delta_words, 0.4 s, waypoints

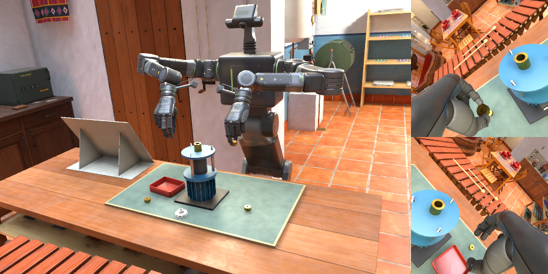R -164 410 1245, 0 100 0, -20 0 -98, 41, tips 15 19 124, 24 75 126, 6 75 125, -10 40 66, -22 39 59. L 71 431 1164, 0 100 0, 47 0 88, 10, tips 16 -30 124, 15 -64 125, 7 -45 62, -10 -42 56, -22 -42 51. Base. Camera 1519, -2 33 94, 100 7 0

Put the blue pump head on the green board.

R right 89 down 4 near 59 ccw 5 open 1t500500500i500499500m500500500r500500500l500500500 L right 54 down 102 away 9 cw 12 close 10t501490498i502511497r500500500l500500500 B500500500
